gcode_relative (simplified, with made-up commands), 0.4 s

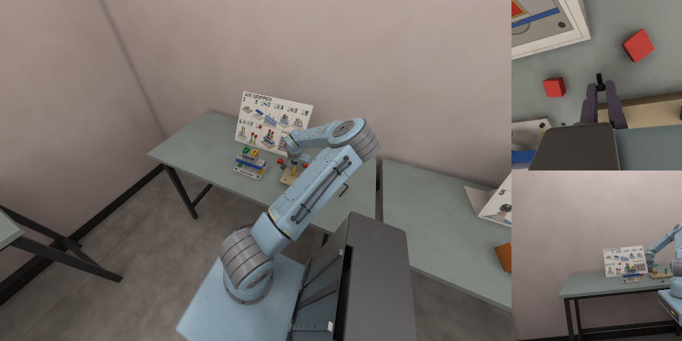R 92 -574 41, -1 -31 -95, -100 1 0, 12. Camera -25 114 684, 31 -61 -73, -89 -45 0

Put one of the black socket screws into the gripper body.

G91 G1 X41.9 Y34.2 Z32.7 A25.6 B0.2 C0.5 S0.0
